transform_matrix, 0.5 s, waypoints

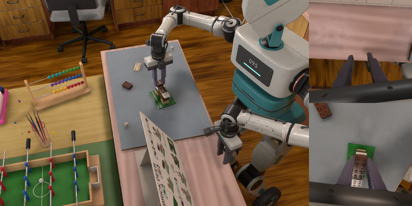R 397 -345 916, 0 0 -100, -99 14 0, 30. L 420 180 927, 0 0 -100, -16 -99 0, 37. Base. Camera 1040 728 2112, -34 -59 -73, -85 52 -3
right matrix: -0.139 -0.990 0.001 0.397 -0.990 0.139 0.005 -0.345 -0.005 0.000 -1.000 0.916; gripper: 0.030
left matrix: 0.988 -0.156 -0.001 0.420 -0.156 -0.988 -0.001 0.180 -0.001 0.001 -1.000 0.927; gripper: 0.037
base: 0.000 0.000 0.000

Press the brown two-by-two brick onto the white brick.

right matrix: -0.139 -0.990 -0.001 0.397 -0.990 0.139 0.004 -0.345 -0.003 0.001 -1.000 0.905; gripper: 0.000
